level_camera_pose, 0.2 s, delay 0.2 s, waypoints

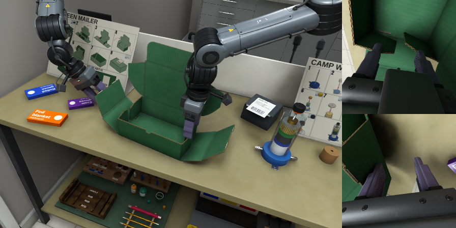R -214 523 745, 58 81 0, -77 55 34, 55. L 111 510 594, -1 100 -1, 39 1 92, 65. Base. Camera 599, 5 61 79, 100 -8 0
R446631436558581500423555534055 L528628399499600499539501592065 B500500500

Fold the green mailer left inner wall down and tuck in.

R454626434558581499424555535056 L527630399500600500538500592064
